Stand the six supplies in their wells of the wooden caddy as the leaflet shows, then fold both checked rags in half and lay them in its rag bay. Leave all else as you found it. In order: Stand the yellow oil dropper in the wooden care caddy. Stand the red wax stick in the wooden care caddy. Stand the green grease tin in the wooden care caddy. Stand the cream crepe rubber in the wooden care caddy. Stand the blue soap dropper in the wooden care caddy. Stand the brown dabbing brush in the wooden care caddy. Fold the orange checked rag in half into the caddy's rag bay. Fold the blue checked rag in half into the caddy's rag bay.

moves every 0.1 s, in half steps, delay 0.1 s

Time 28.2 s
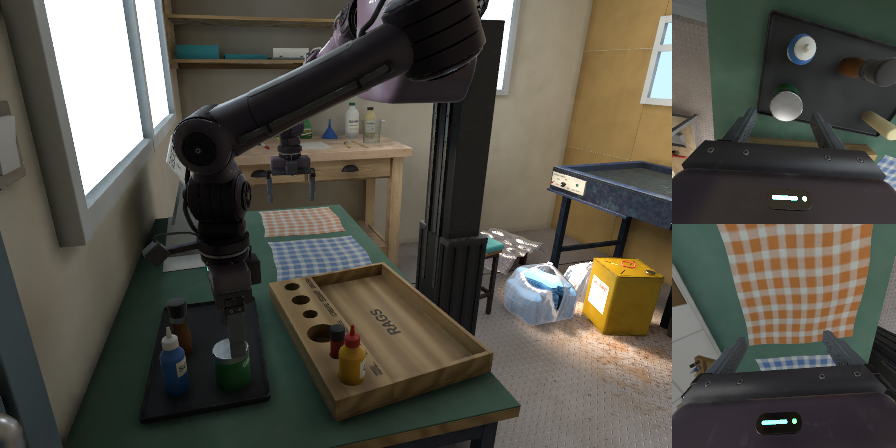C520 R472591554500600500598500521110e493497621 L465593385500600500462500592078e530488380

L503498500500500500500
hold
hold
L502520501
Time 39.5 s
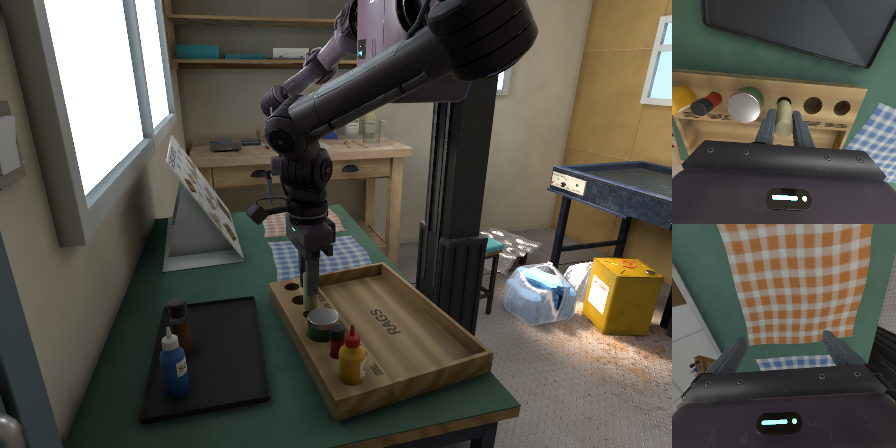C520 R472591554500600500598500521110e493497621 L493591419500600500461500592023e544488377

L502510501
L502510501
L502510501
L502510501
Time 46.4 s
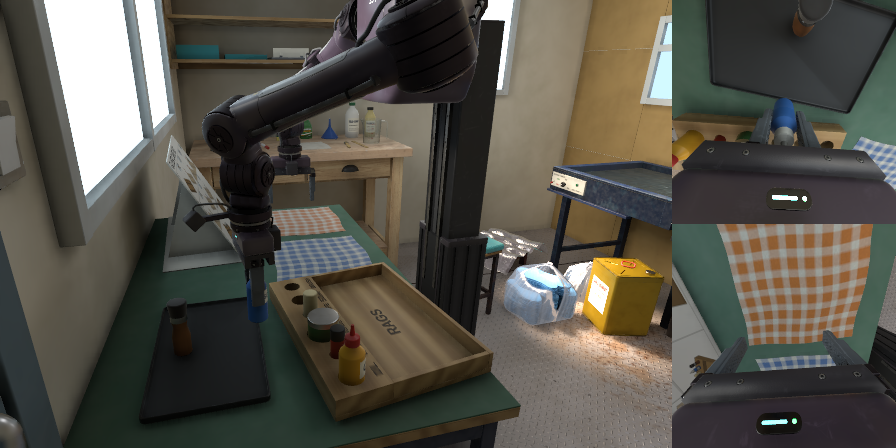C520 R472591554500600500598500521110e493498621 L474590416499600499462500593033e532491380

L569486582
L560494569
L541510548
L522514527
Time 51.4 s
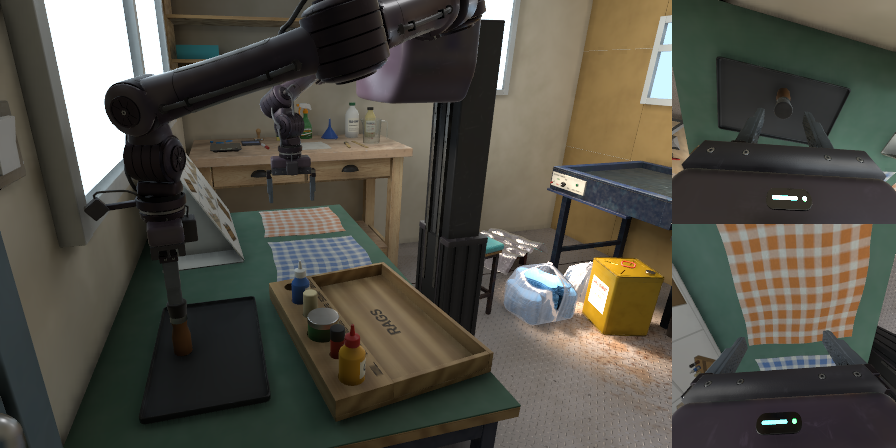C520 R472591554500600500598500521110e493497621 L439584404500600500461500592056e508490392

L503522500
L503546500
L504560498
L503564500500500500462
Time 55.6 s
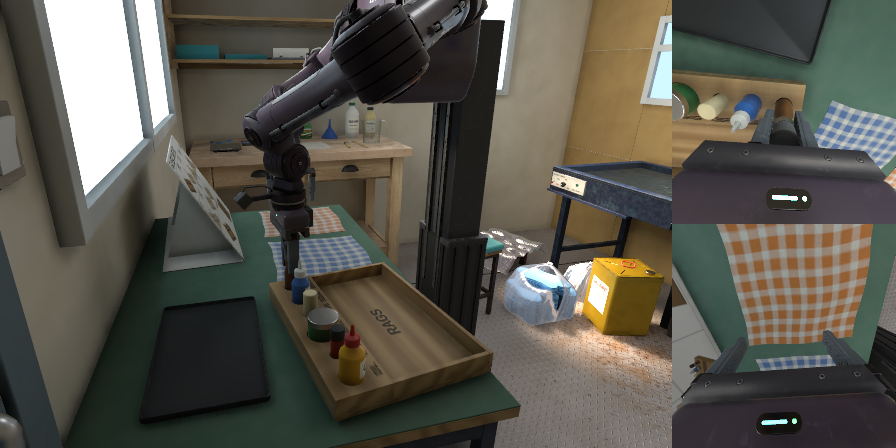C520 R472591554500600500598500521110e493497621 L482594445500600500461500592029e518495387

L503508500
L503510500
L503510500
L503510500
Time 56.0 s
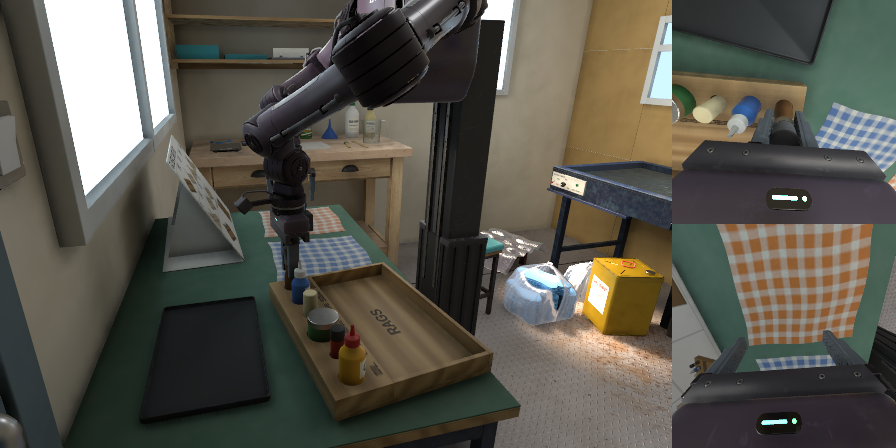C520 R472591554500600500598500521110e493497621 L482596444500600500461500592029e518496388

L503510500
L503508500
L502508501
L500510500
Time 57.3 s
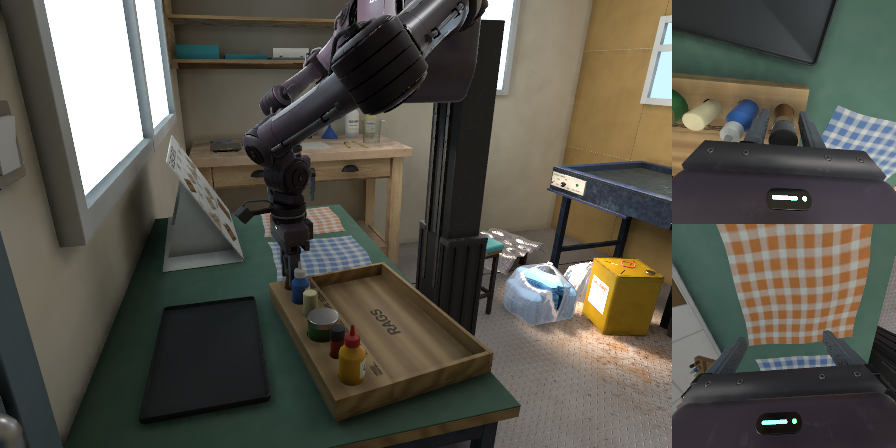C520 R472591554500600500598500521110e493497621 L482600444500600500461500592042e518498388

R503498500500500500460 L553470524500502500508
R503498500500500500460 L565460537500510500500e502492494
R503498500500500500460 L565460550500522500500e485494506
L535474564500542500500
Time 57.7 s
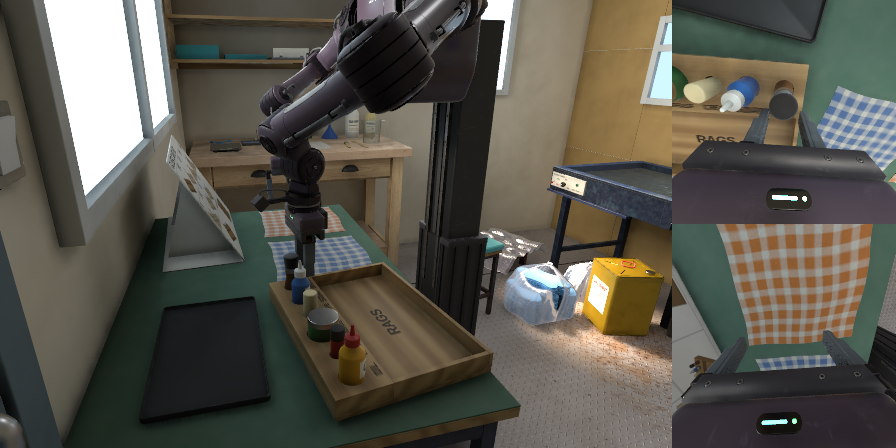C520 R472591554500600500598500521110e493498621 L493593451500600500467500594043e519497388

L500490568500558500500
R501500498500500500460 L485498571500566500500
R501500498500500500467 L483500572500566500500
R504498498 L485500571500566500500e427494567
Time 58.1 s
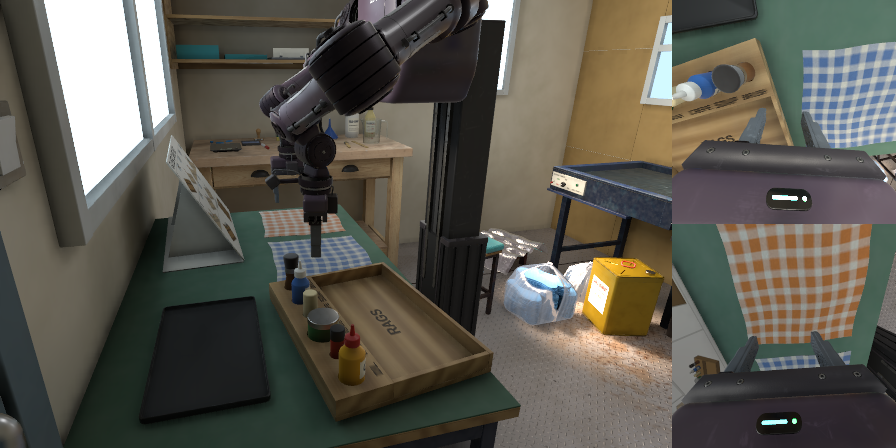C520 R472591554500600500598500521070e493498621 L493591466500600500510500599050e505500399

L486498569500566500500e425478573
L486496569500566500500e438484573
R504498498 L486498569500566500500e452494569
L486498569500566500500e458496572
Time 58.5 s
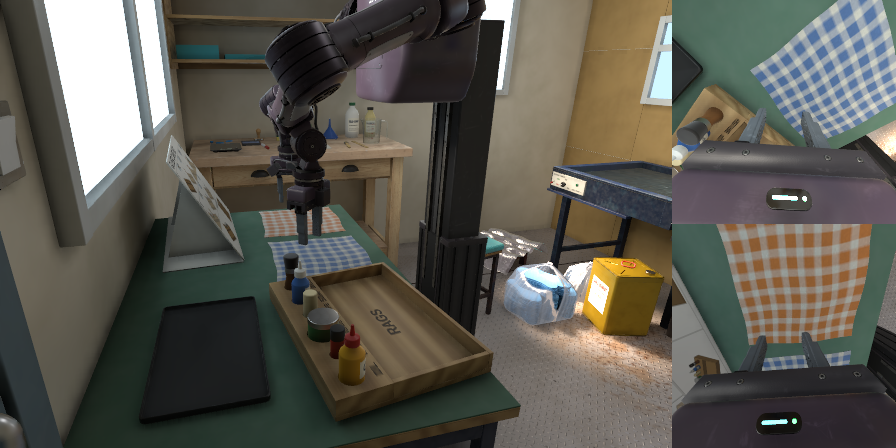C520 R472591554500600500598500521050e493498621 L489591482500600500558500582050e491497415

R504498495 L484498568500566500500e463494571
L484498568500566500500e468492572
L486498566502562501500e473488569
R504496498 L490498555502550501500e482490555
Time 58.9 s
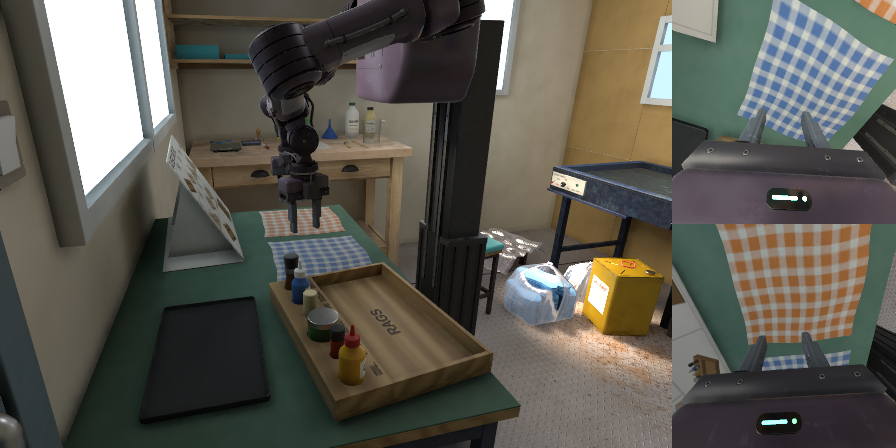C520 R472591553500600500598500521050e493498621 L485591497500600500590500543050e484495431

L495498537500536500500
L499500517500520500500
hold
R503498497502498501500
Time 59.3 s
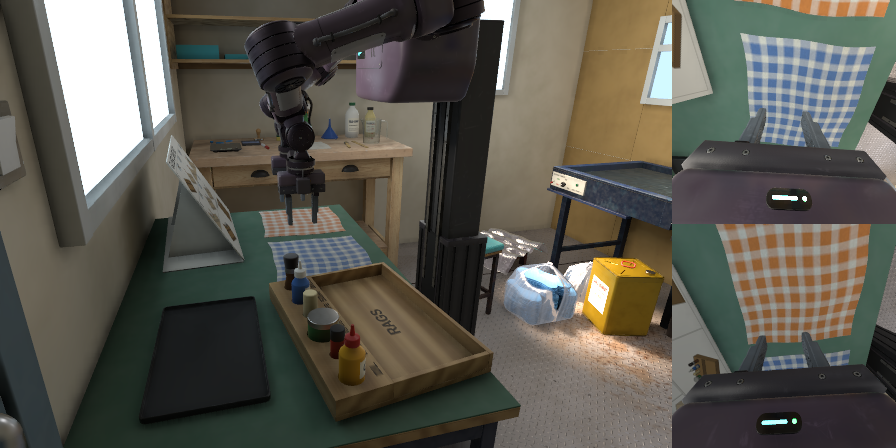C520 R473591553500600500598500521050e493498621 L483591505500600500598500521050e483494436

L503498497
R503500500500500500500
hold
hold
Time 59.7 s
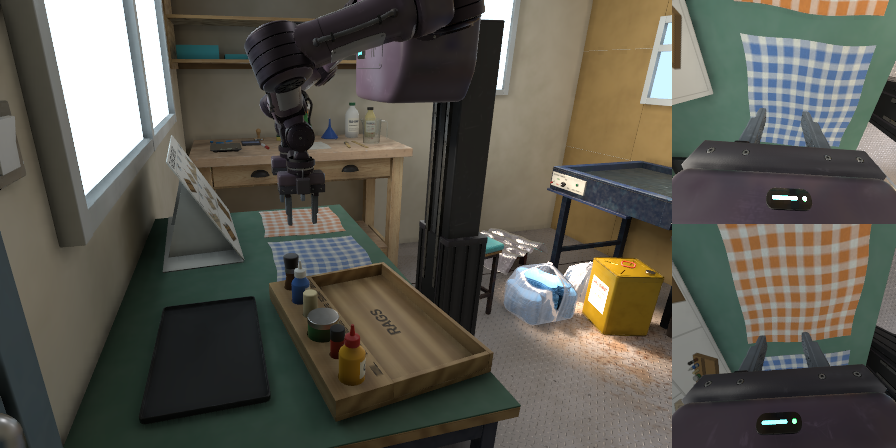C520 R473591553500600500598500522050e493498621 L483591504500600500598500521050e483494436

R501498498
hold
R503498497
L503498497
hold
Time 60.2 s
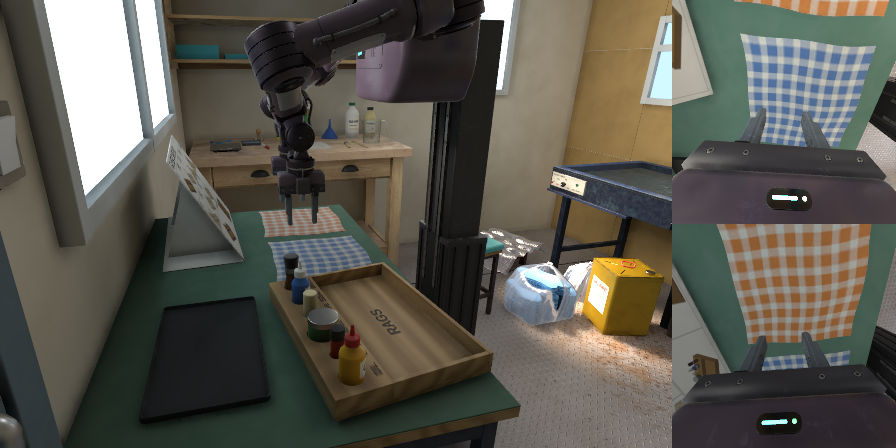C520 R472591553500600500598500522050e493498621 L483591504500600500598500522050e483494436

hold
hold
B498498500
B491491500
B482481501
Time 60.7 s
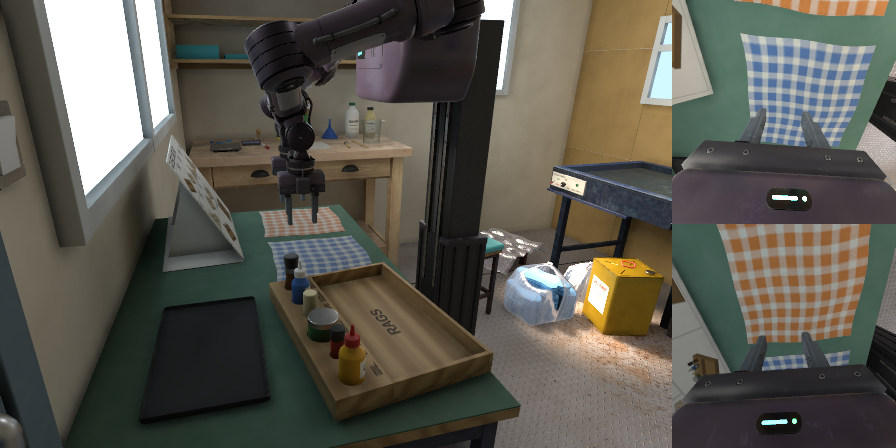C520 R473591553500600500598500522050e494498623 L483591505500600500598500522050e484494438

B473472501
B466465501
B461459501
B458456502
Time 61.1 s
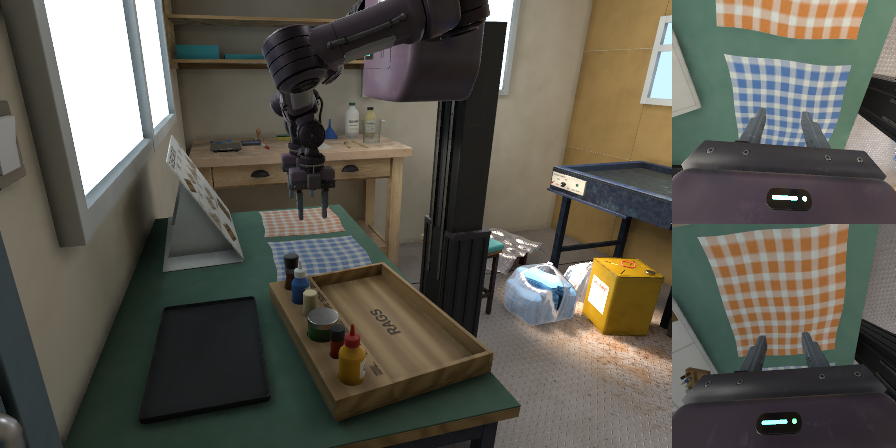C520 R482591569500600500598500522050e503498641 L493591521500600500598500522050e494494456

B458456502
B460459501
B464463501
B470469501
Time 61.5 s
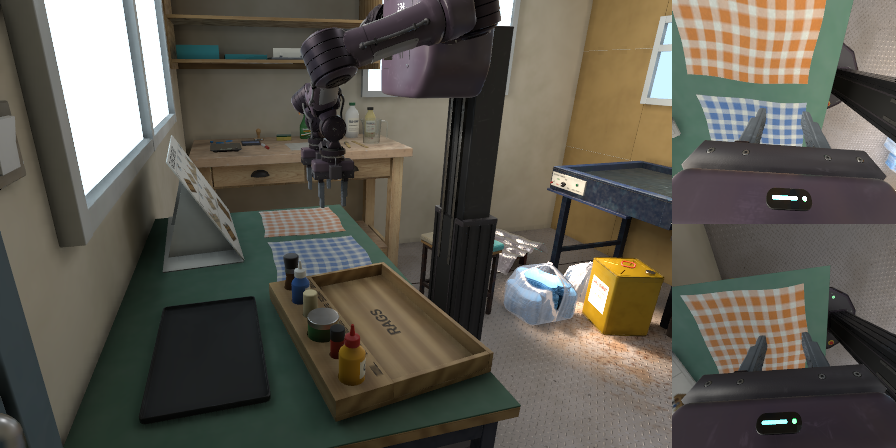C520 R494591593500600500597500522050e514499662 L505591544500600500597500522050e506494478

L502500494 B478477501
B487487500
hold
hold
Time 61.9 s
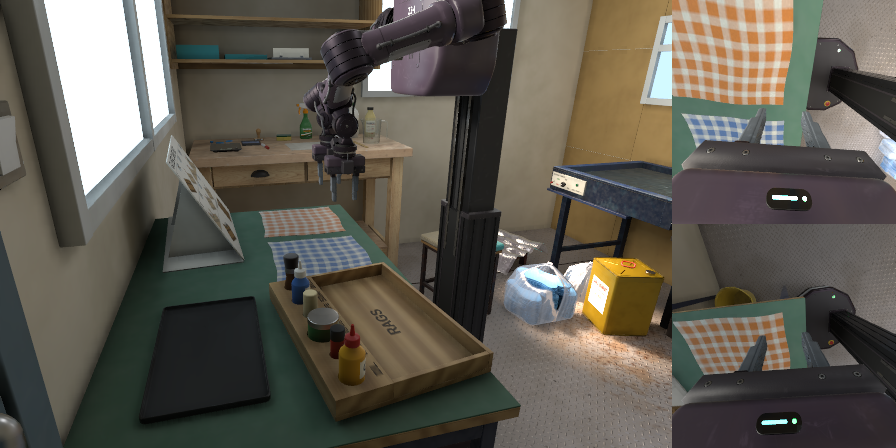C520 R500591604500600500597500523050e519499670 L511591555500600499597500522050e511494485

hold
hold
hold
hold
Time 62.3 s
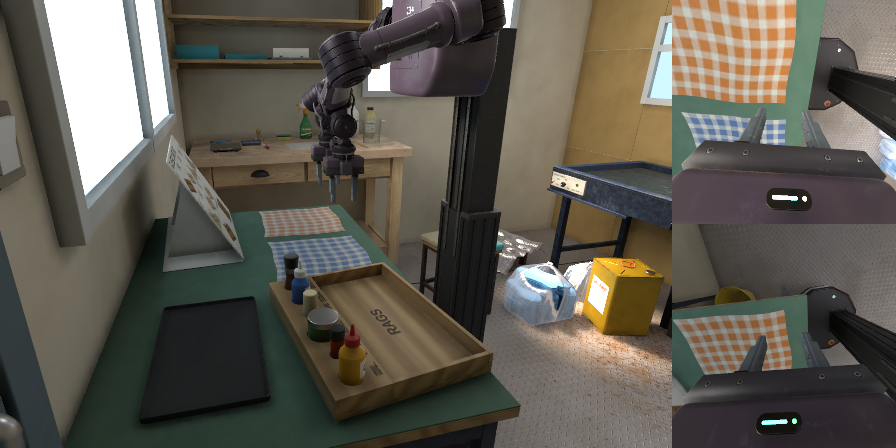C520 R499591602500600500597500523050e519498670 L510591553500600500597500523050e510494486

hold
hold
hold
R482510490 L481510492
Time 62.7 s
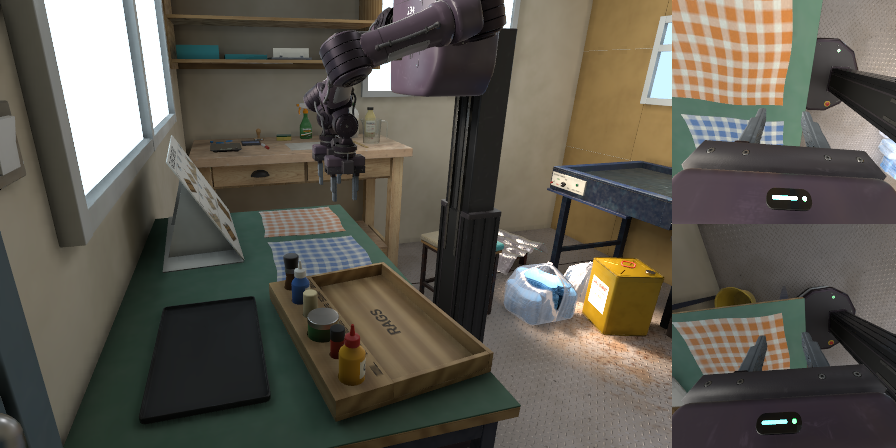C520 R499591603500600500597500523050e519498670 L511591554500600500597500522050e511494486

R462522489 L462524489
R443534483 L445534485
R432542479 L430540480
R427544478 L424544478
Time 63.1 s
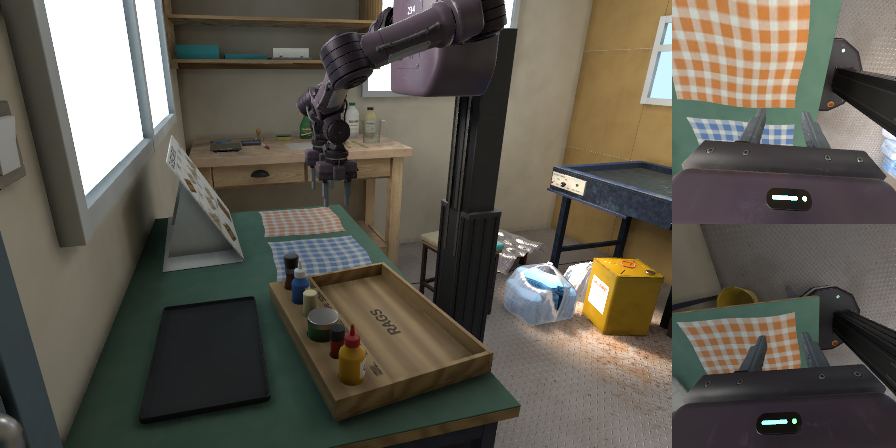C520 R490597600500600500597500523050e515506664 L501597551500600500597500522050e511496486

R427542478 L426544479
R437538478 L437540481502502501500
R450534484502502501500 L450536484
R471530491 L469528490
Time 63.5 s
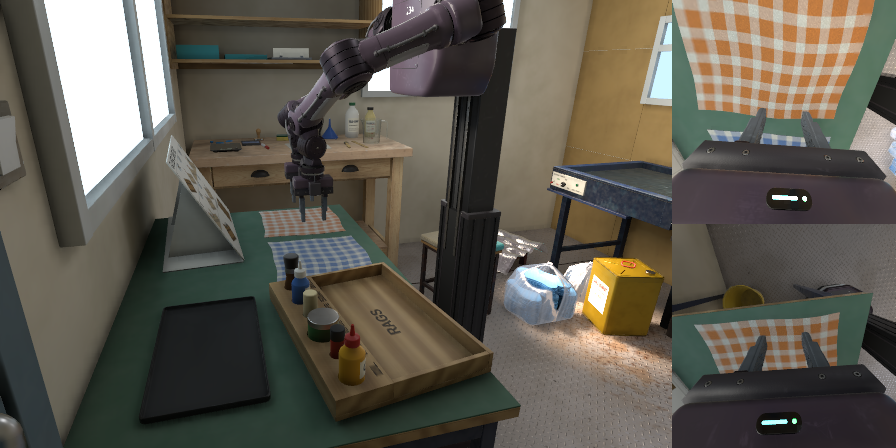C520 R474607595501600500597499523050e510514655 L485607547501600500598499522050e512499490

R487526494 L487524497e502508520
R497522497 L497522497e501508517
R500518500 L501520498e503512515
R503510500 L503512497e502508510
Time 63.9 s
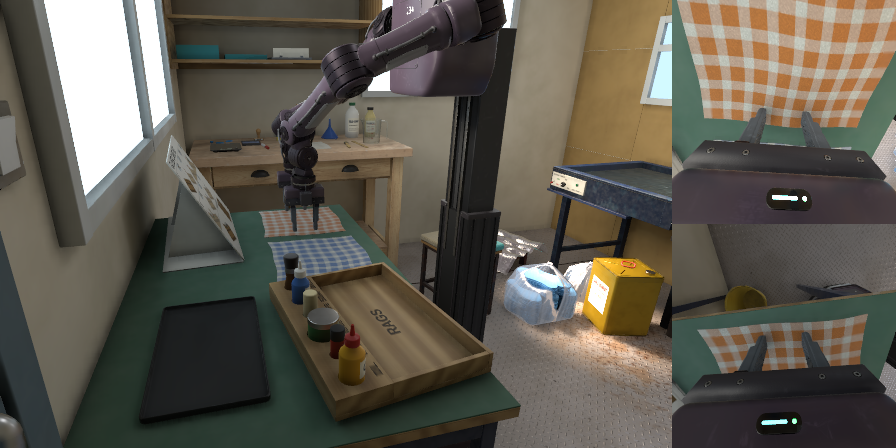C520 R471612595501600501598499522050e509516652 L482612546500600500598500522050e512501493

hold
hold
R504506498500500500492 L503504497500500500492
L503506497
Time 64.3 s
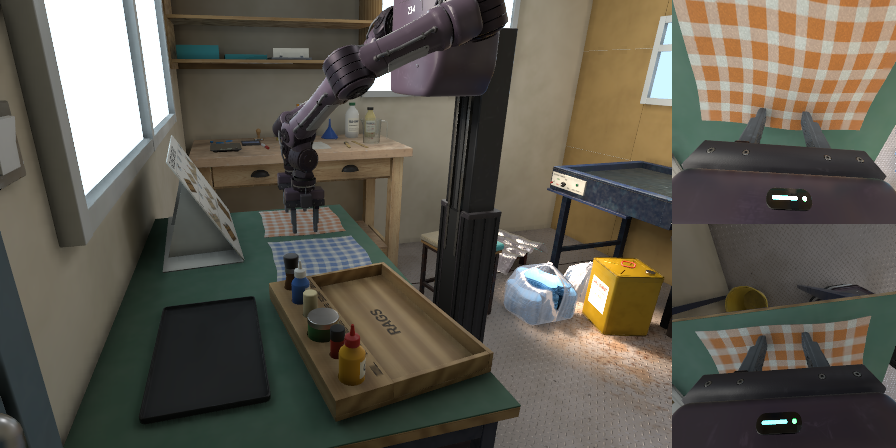C520 R471613595500600501598500522050e509516652 L482613546500600500598500521050e512501493

L503506497500498500500
hold
R503506500498498499492 L503506497500500500492
hold
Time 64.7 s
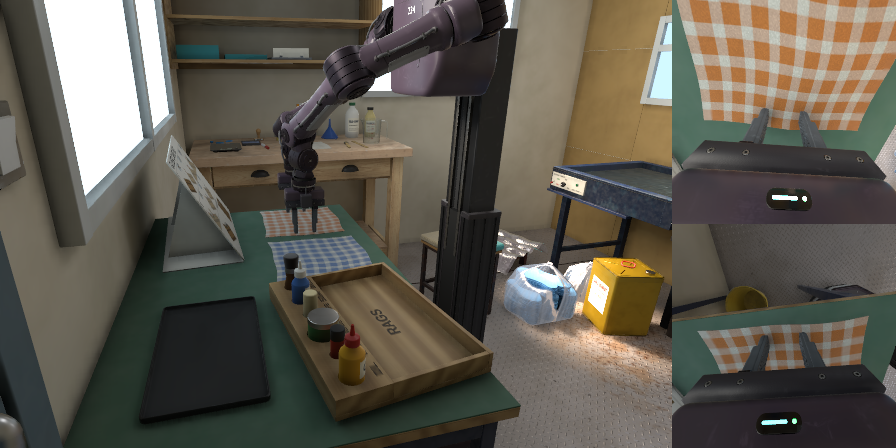C520 R471613594500600500597500523036e509516652 L482613546500600500598500522036e512501494

R503506500500500500492 L503506497500498500492
hold
R506506500500500500492 L504506498500500500492
hold
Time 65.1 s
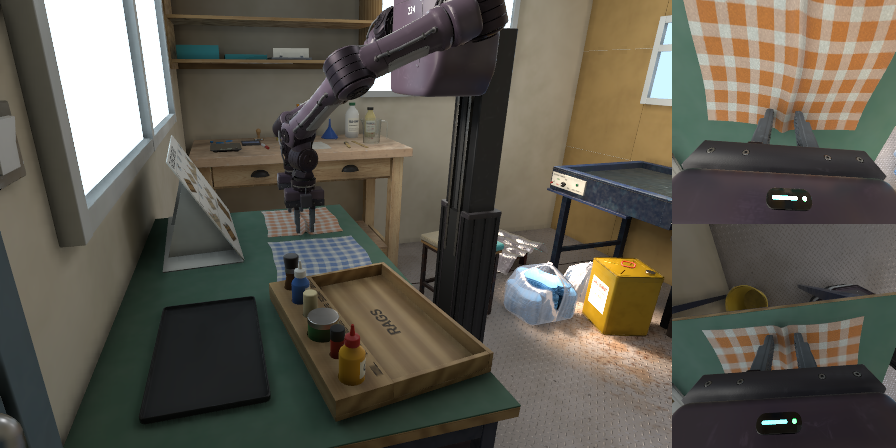C520 R471613594500600500597500523022e509516652 L482613546500600500597500523023e512501494

R503506500500498500492 L504506498500498500492
hold
R503506500500500500494 L503506497501500498493
hold
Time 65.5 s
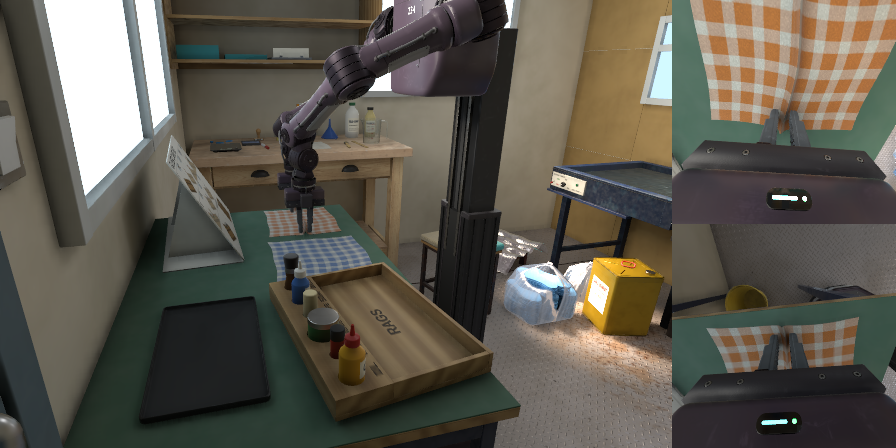C520 R471613594500600500597500523010e509516652 L482613546500600500597500523008e512501494

R503506500500500500497 L503506497500500500497
hold
R503506500500500500497 L504506498500500500497
hold
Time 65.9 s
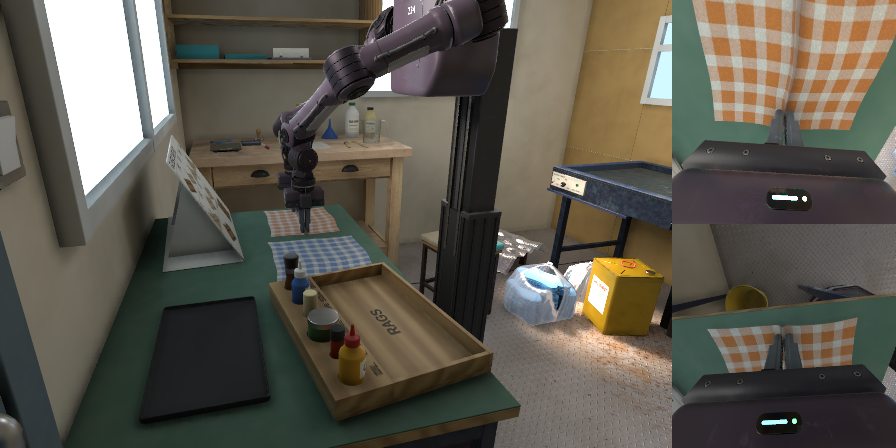C520 R471613594500600500597500523003e509516652 L482613546500600500597500523002e512501494

hold
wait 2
R503486500 L504486498
R503462500 L504462498
R503434500 L503434497
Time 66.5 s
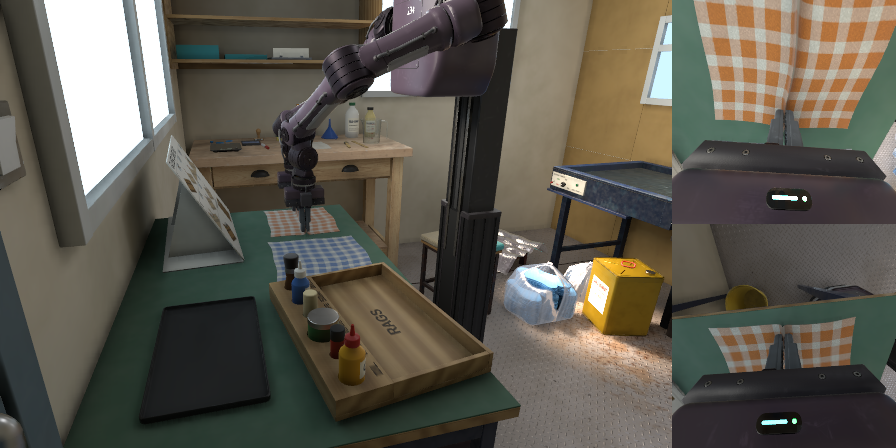C520 R470609594500600500597500523003e509514653 L481609546500600500597500523002e511499492

R504416498e481466513 L504416498
R504404498e467448514 L505406497
R504402498e463438513 L505402497
R503402490e462438505 L505402491
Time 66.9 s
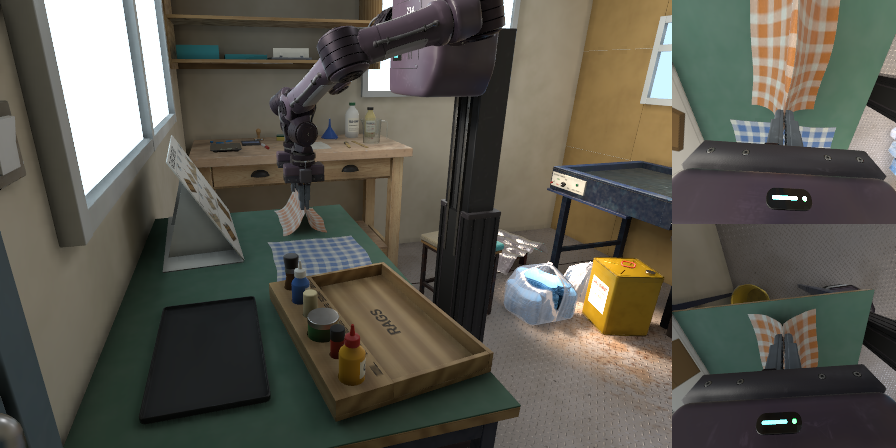C520 R471589594499600500597501523003e504504658 L482589546500600500597500523002e509489485

R505406478500500497500e455436494 L505408478500498500500
R510426448500498497500e441442471 L513426451500496500500e507442448
R513448419501496498500e430452443 L520450420500496500500e514440431
R514470399501494498500e428464421 L526474401501496498500e529460420
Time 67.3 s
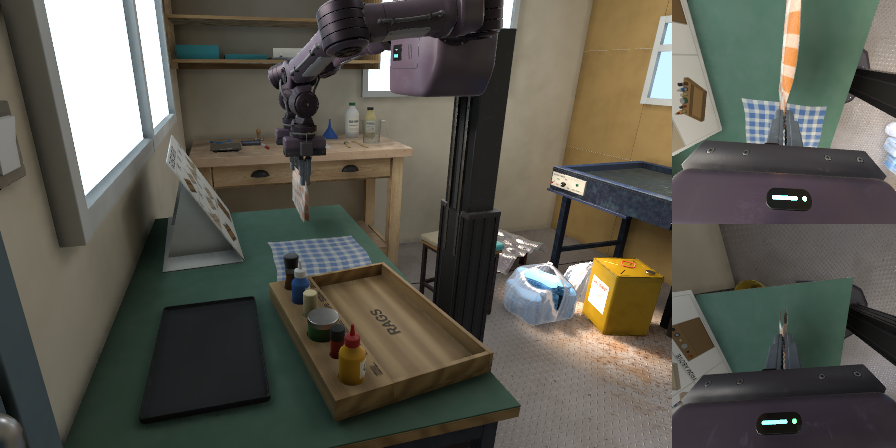C520 R472573584500600500597500525003e492491652 L484573536499600500597501525002e511477472

R518488392500494500500e434470407 L528492396501494498500
R518498392500494500500e441470400 L527500394498494499500
R517500394500494500500e449466394 L527500397498494499500
R517498394500494500500e458460386 L527500400500494500500
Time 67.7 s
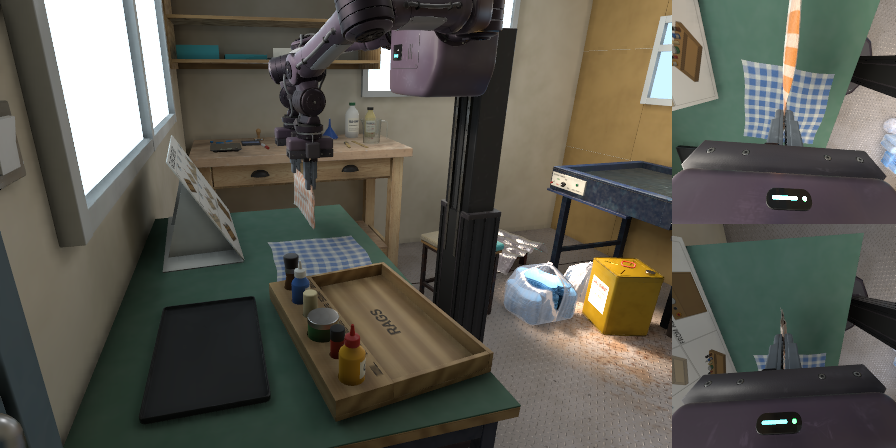C520 R475572560501600501596499529003e479484630 L489572513500600500596500529002e521473453

R518498395499494502500e469456382 L527500397500494500500
R517498394499494502500e482460379 L528500396500494500500
R517498394500494500500e495478383 L527500397500494500500
R517498394500494500500e506496395 L527500397497494500500
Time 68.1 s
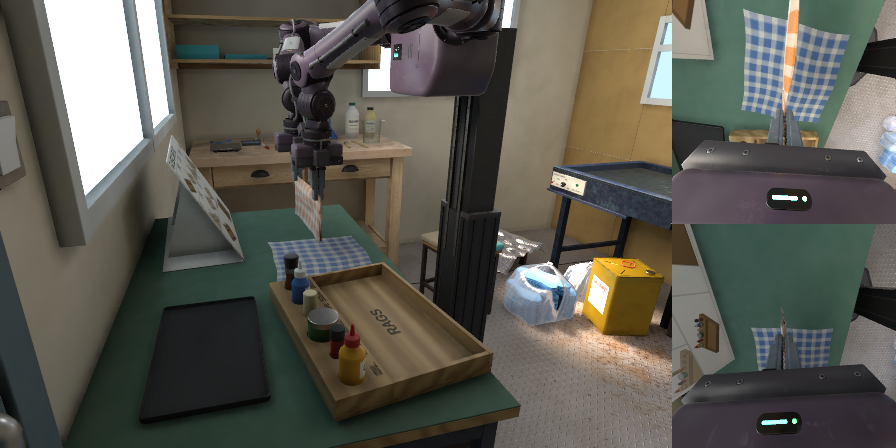C520 R478572536500600501594499533003e475476604 L495572490500600501594500534002e537471438

R517500396497494500500e514506394 L526498399498494499500
R515498402497494500500 L523498404500494500500e573504460
R516498414500494500500e527500410 L521498416499494502500
R513500435500496500500e526486423 L517498436
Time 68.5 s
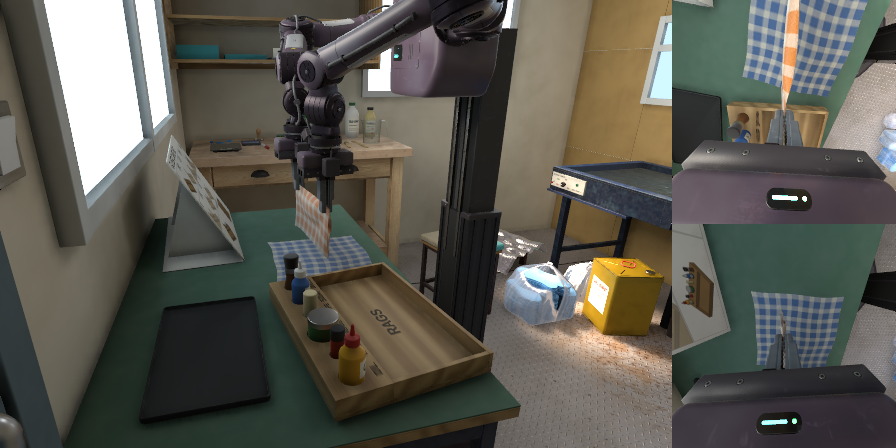C520 R482572514501600501593499537003e479477583 L500573468500600501593500538002e554471429

R508498457499496502500 L512498458498498499500
R503498481 L507500482498498499500
hold
L499496504
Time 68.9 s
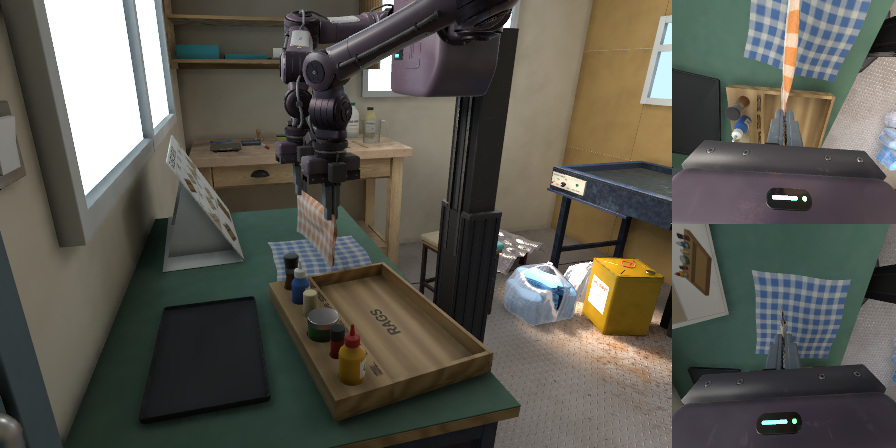C520 R483572508500600501592500539003e482475576 L502573462500600500592500539002e558470428

hold
hold
hold
R503498503 L503500503
